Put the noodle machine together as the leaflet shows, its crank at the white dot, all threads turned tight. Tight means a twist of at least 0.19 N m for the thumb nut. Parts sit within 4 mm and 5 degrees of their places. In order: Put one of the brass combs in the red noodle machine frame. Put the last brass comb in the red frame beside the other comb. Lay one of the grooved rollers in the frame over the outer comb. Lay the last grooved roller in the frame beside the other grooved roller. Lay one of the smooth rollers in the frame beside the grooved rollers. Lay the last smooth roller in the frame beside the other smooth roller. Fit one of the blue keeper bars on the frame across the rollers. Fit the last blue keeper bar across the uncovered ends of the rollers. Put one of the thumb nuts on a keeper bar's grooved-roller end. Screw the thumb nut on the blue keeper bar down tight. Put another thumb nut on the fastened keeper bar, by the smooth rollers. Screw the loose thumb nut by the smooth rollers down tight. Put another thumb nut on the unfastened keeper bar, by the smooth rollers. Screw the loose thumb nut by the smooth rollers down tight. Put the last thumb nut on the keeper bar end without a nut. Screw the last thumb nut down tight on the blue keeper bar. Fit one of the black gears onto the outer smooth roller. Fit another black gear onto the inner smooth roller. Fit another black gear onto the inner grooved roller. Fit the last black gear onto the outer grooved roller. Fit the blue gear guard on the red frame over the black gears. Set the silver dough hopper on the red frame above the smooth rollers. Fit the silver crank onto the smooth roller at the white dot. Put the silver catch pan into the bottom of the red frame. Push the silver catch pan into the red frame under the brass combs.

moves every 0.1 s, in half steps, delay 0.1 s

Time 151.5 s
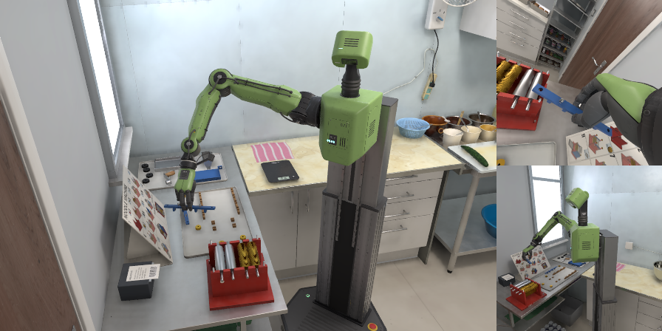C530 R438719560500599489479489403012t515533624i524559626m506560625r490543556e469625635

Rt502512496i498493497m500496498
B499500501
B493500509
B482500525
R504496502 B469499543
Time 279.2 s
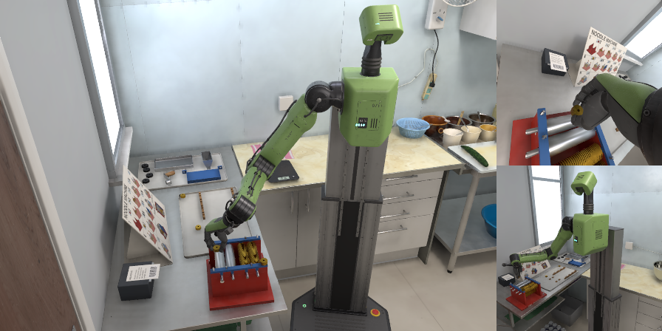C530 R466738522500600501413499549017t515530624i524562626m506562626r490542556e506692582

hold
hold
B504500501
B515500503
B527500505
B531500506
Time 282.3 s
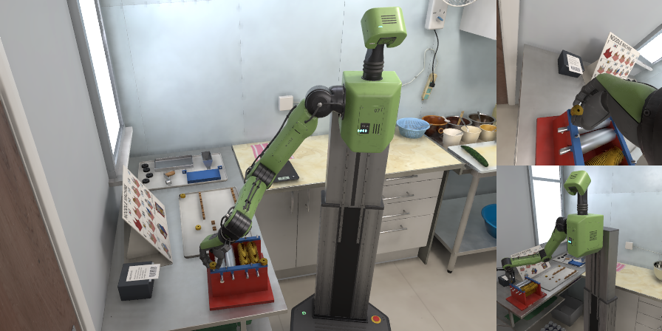C530 R463744507503600501410502543017t515530624i524562626m506562626r490542556e506693567

R501506499500498500500
hold
hold
Rt501508498i499495499m500495498r500501500
Rt500503499i500498499m500498499r500501500
Rt500499500i500501500m500501500r500499500
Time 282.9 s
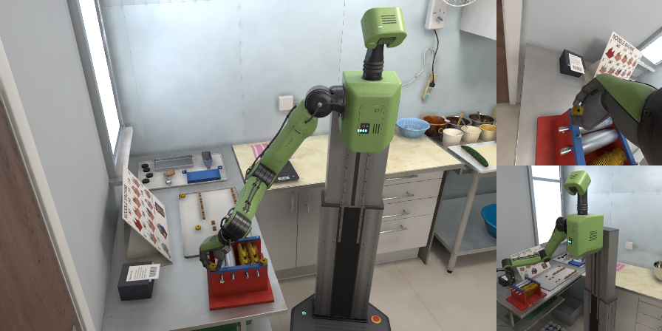C530 R463745507503600501409502542019t516529624i525563625m506562626r490543556e506693567

Rt500498500i500502500m500502500r500499500
R501502499t500497500i500503500m500503500
Rt500496500i500504500m500504500
Rt500488500i499512499m500514499r500499504
Rt500488500i499513500m500515500r500498506
Rm500511500r500498506
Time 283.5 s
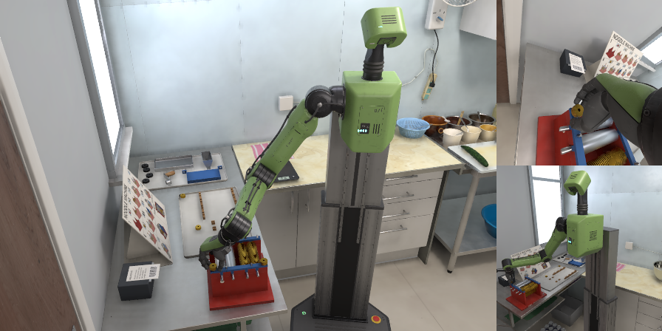C530 R463745507503600501409502542041t515519624i524575625m506575625r490541559e506693567

Rr500499506
hold
hold
R500500500r500500501
R494502503497500503500r500500501
R489504505496500504500
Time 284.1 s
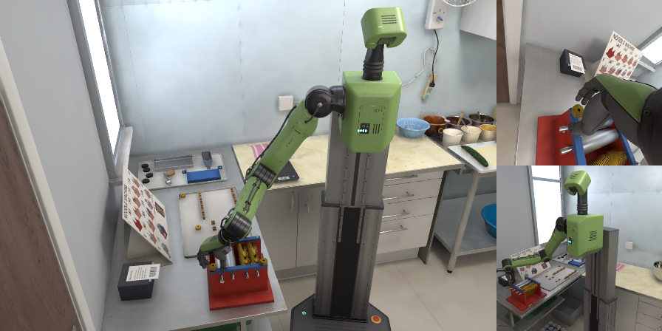C530 R463745507503600501409502542050t515515624i524579626m506579625r490540565e506693568

R483502508498500504500
R481500509501500504500
R487498507
hold
hold
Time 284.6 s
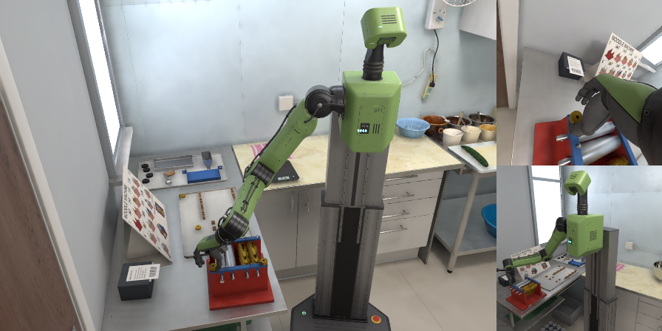C530 R459746508500600500409500542052t515513624i524579626m506579625r490540566e505692569

hold
Rt499503500
R497500500
R489500494
R479500489t500504500
R472500493t501506500
R469500502t502508500
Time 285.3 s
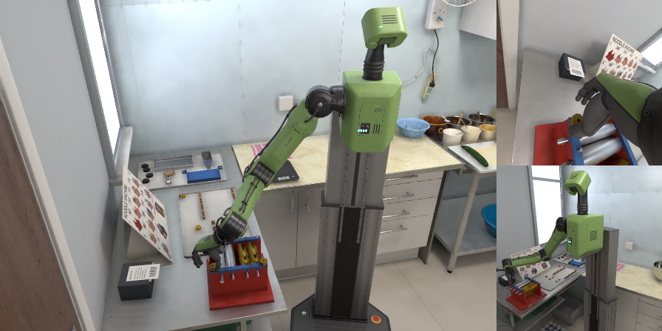C530 R457746507500600500409500542056t513509624i524579626m506579625r490540566e504691567

R471498513503500503500t501511500
R479498525504500504500t499512500
R495500532504500504500t497511500
R509500533503500506500t494507499
R520500525t493502499
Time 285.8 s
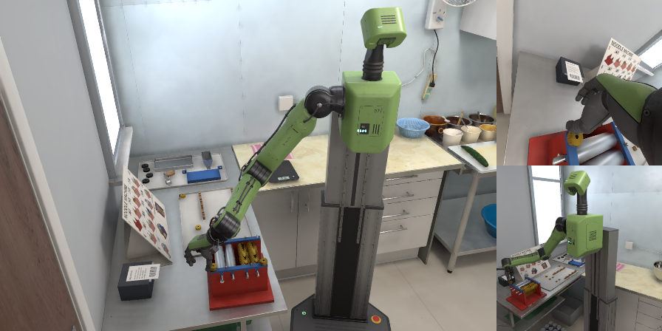C530 R452745511497600502410496542044t520521625i524579626m506579625r490540566e502690570

R528500512t494497500
R530502497500500497500t496494500
R526502487499500496500t498492501
R516502477496498496500t501491501
R508502471496498496500t503489501
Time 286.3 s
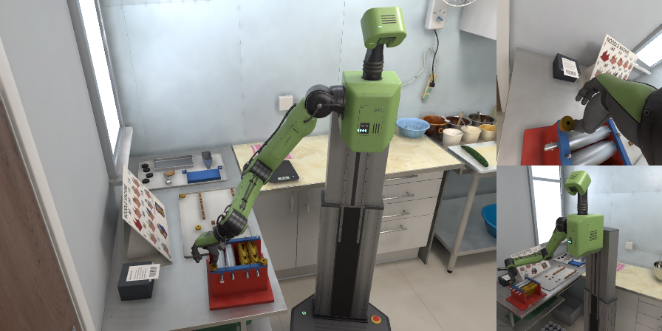C530 R458745512498600502409497542043t509521624i524579626m506579625r490540566e504692572

R494500470t507491501
R481500474499500499500t510495501
R472500485500502500500t510500500
R470498500501502501500t509505500
R474498513501502504500t504507500
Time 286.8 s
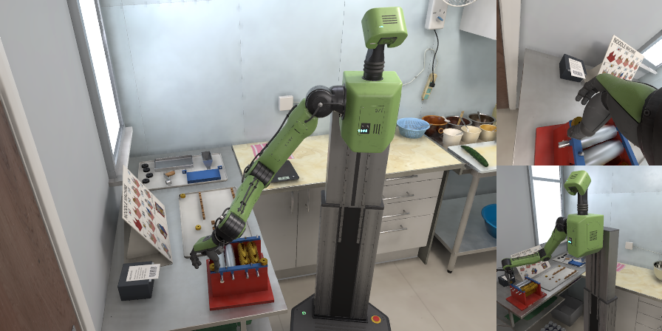C530 R455746507500600500409500542057t517508624i524579626m506579625r490540566e503691566

R484498523503500506500t501507500
R496498528504500504500t498506500
R508498529504500504500t495506500
R520500525
R531502515t490498500
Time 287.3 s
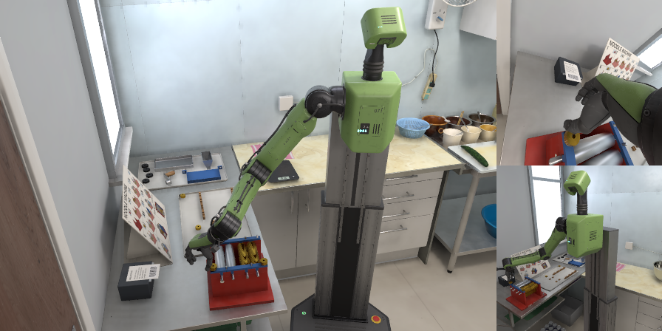C530 R452745512496600502410495543044t525520624i524579626m506579625r490540566e502690571

R534504504500498497500t488493500
R533504491499498496500t486487501
R526504478496498496500t490481501
R514502468496498496500t496479501
R495500469t502485501
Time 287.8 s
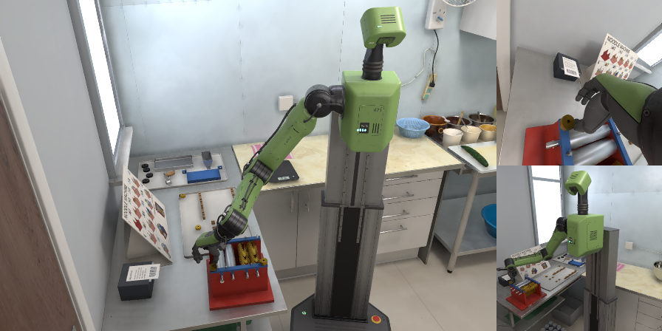C530 R459746511498600501409498542048t507516623i524579626m506579625r490540566e504692570

R481500477499500499500t505492501
R472500493t506501501
R473500506501500501500t505506501
R478498515503500503500t504510500
R484498523504500504500t501513500
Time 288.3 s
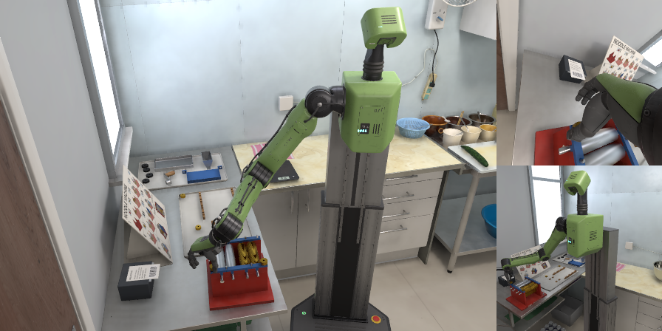C530 R454746507499600500409499542062t516503624i524579626m506579625r490540566e503690566

R495500530504500504500t498515500
R507500534504500504500t494514499
R520500530t491511499
R529502519
R534502501499498499500t490497500
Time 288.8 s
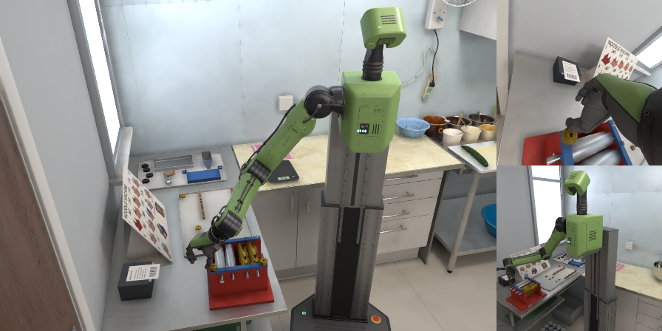C530 R454745513496600503410495543040t519525623i524579626m506579625r490540566e502691572

R529502487497498497500t492492501
R518504475497498494500t495489501
R507502469497498494500t500487502
R495500472t505488502
R484500477t509492502
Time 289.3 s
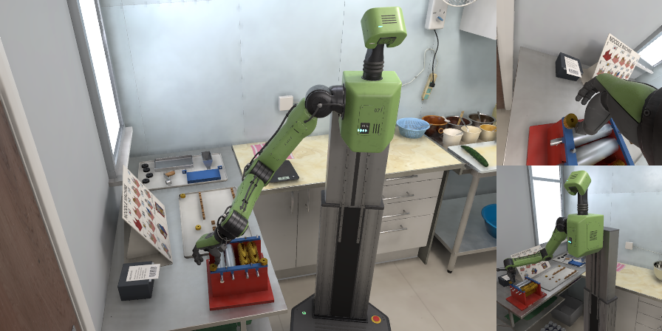C530 R458746509499600501409499542049t503515623i524579626m506579625r490540566e504692569

R474500486t512498501
R469500499500502503500t513504501
R473498515501502504500t511509500
R482498525504502504500t506512500
R498498530504500504500t500510499
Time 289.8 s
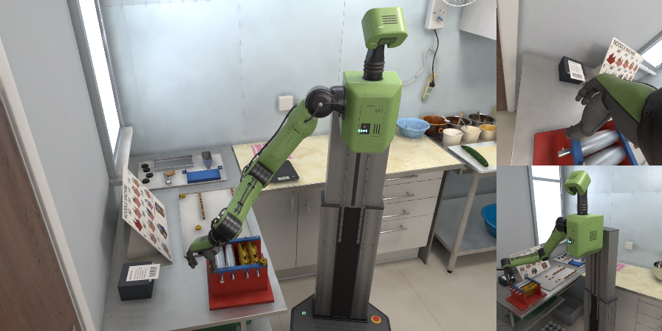C530 R453745508498600501409498542057t521508624i524579626m506579625r490540566e502690568

R510498529t496508500
R522500523503500503500t494504500
R529502514500500500500t492499500
R532504503499498499500t490494501
R530504488499498496500t489488501
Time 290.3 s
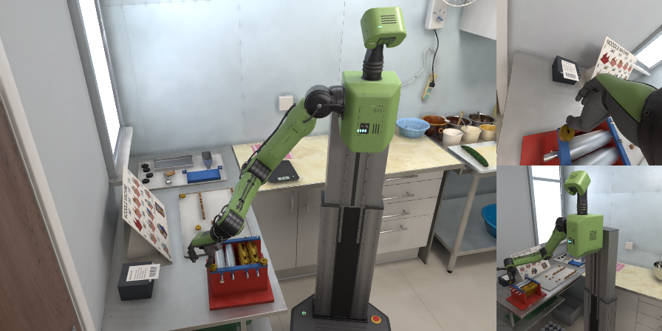C530 R455745513496600502410495543036t522528622i524579626m506579625r490540566e503691573

R523504478497498494500t490482502
R514504468496498496500t495477502
R498502466497498497500t502478502
R481500474t508486501
R472500491t508495501
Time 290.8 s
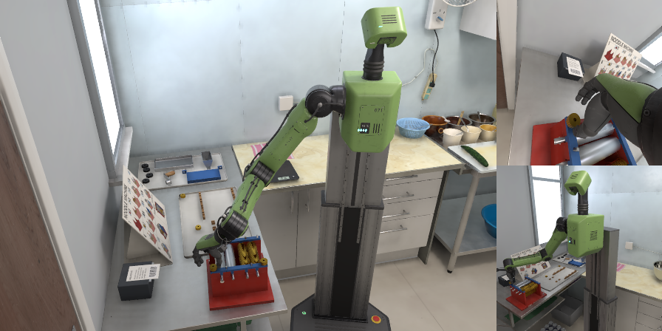C530 R458746507500600500409500541057t508507624i524579626m506579625r490540566e504692567

R471500508501502501500t506501500
R480496519501502504500t504505500
R488496525503500506500t502509500
R499498528504500504500t498512500
R509500530504500504500t494513500
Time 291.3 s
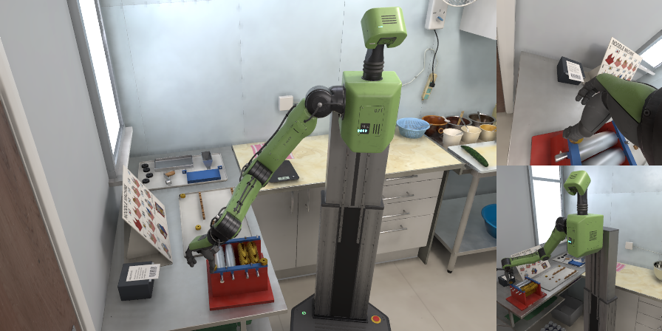C530 R452745509497600501409497542060t524504624i524579626m506579625r490540566e502690569

R520502528t492511500
R529504522t486512500
R532504511502498496500t482511500
R531504501t476507500
R523506495500496494500t473502500
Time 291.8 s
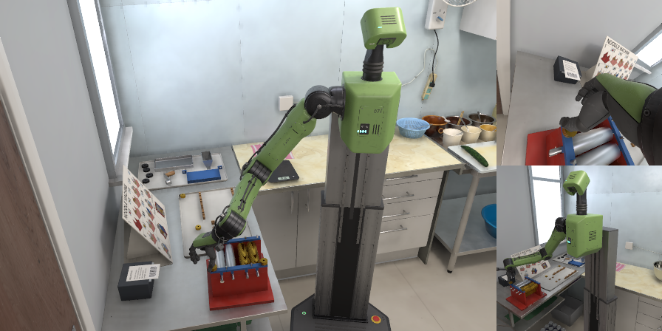C530 R456745511497600501410497544043t533521623i524579626m506579625r490540566e503691571

R517504489500496494500t471496500
R516504496t472492499
Rt474489499
Rt474491497
Rt479500497
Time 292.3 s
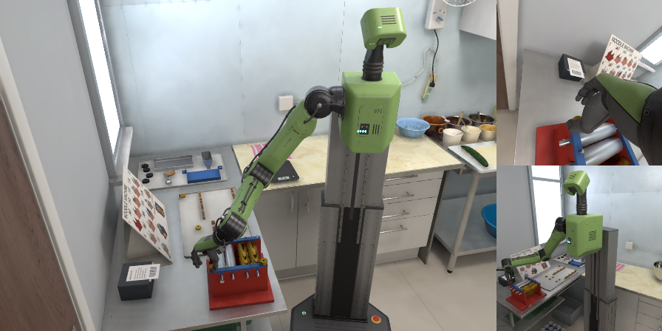C530 R459745507500600500410500543053t510511624i524579626m506579625r490540566e504692569

Rt494502499
R500502497500492500500t512506502i500495500m500495500
R507502493500480500500t517505503
R516500491500464503500t515505502i500495500m500495500
R522498491500450503500t510499501i500495500m500495500
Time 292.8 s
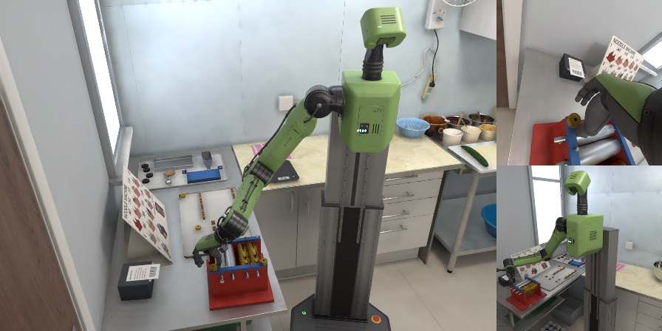C530 R460746508499600501406499533044t507516624i524575626m506575625r490540566e504692573

R520500492503450503500t505507499i500497499m500497499
R514502495503460503500t503519496i499491498m500491497r500501498
R510502493500472503500t502524495i499490498m500490497r500500497
R507502496t500501501i500498501m500497501r500500501
Rt500492502i501500501m500499502r500500502
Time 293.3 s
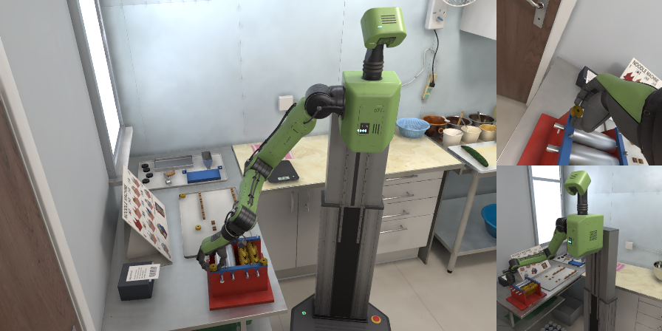C530 R464746507496600501400496497019t515531622i523565624m506565623r490540564e504692581

R500500500500500500500t501501500m500500501r500500501
Rt502518495i499492498m500492497r500501498
Rt503531489i498486495m499487494r500500497
R501500499t503527490i498486496m499487495r500500497
Rt502526490i498487496m499487495r500500497
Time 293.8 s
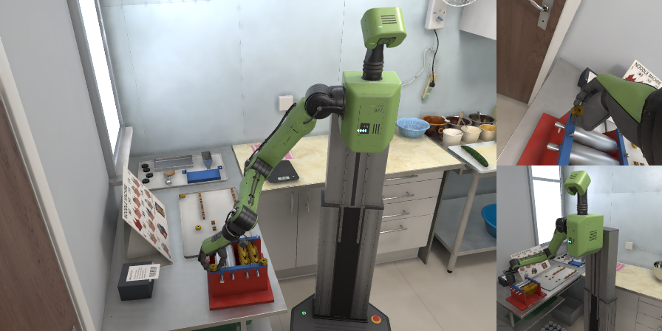C530 R464746507496600501400496497016t516532623i523564624m506563624r490541563e504692581

Rt503526490i498486496r500500497
Rt503526489r500500497
Rr500500497
hold
Rr500501498
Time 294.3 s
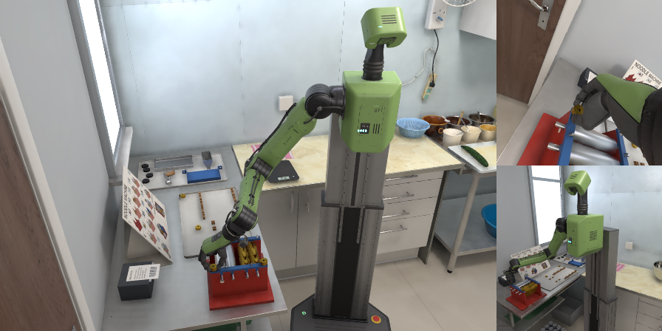C530 R464746507496600501400496497016t516533623i524563625m505563624r490541559e504692581

hold
hold
R499500501i498486495r500501498
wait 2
R497500500499508499500
R497500500500516497500
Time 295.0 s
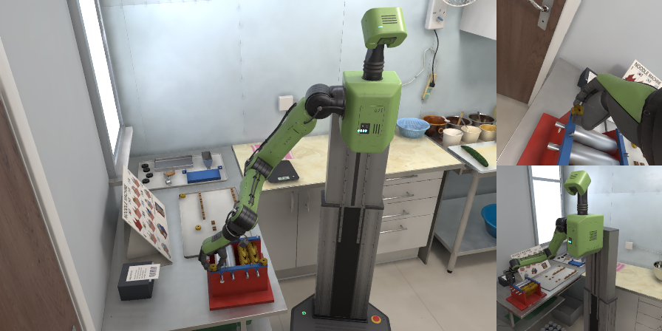C530 R464746507496600501400496499016t516532623i524563625m505563624r490542556e504692580

R497500500499526496500
R497500500497532494500
R499500501497534494500
R499500501499536496500
R499500501499536496500
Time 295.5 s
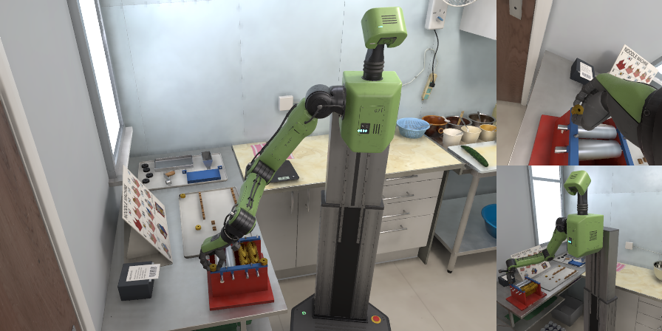C530 R464746507500600499404501527016t516532623i524563625m505562624r490542556e506693573

R499500501499536496500
R499500501497538497500
R499500501499538499500
R500500500500536497500t502527488r500501500
R500500500501536499500
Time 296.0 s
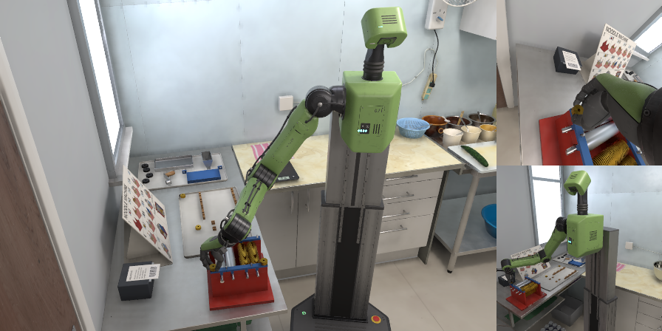C530 R463746506502600498419503558016t515532623i524563625m505562624r490542556e507693564

R500500500500534500500
R500500500500532500500
R500500500501526499500
R500500500501520499500
R500500500500512500500
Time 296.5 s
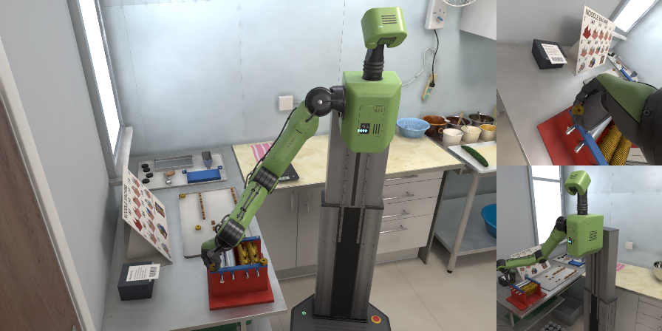C530 R463746506502600498437503578016t515532623i524562625m505562624r490543556e508691556

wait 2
Rt502522492i498490497m500492497
Rt501508498i499497499m500497499
Rt500499500i500501500m500501500
Rt500498500i500502500m500502500
Rt500497500i500503500m500503500
Rt500497500i500504500m500504500
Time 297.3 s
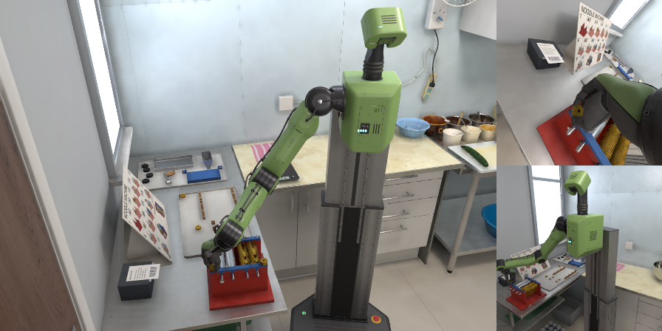C530 R463746507502600498439503579021t515528624i524565625m505564624r490543556e508691555

Rt500495500i500505500m500505500r500498504
Rm501504501r500499505
R500500500500494500500t501495501i500505501m501505501r500499505
R493500496499470499500t501490501i500510501m501510501r500499506
R486502488497446500500
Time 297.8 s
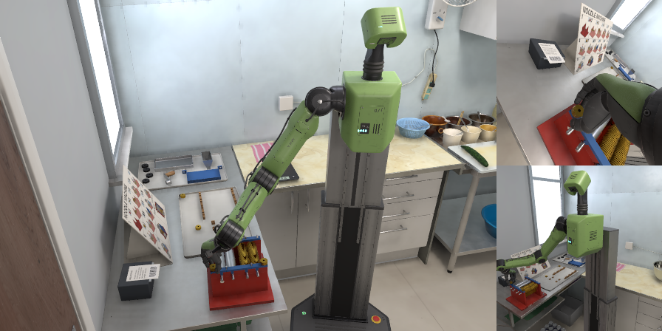C530 R463746506502600498431503573037t515521624i524573626m506573625r490541562e508692557

R486500488497440500500r500499504
R489498488500444503500
R485498498501466504500m500501500
R480500508501488504500i500501500
R477500511503498503500
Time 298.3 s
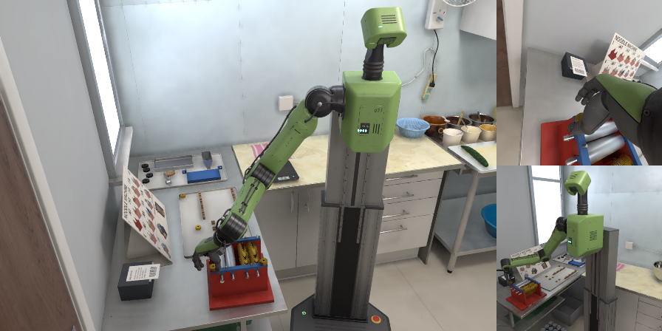C530 R458746505501600499409502542049t515515625i524579626m506579625r490540566e505692566

R477500513503500503500
R475498515503502503500
R477498516503502503500t498502500
R482498522504500504500
R491498528504500504500t496505499
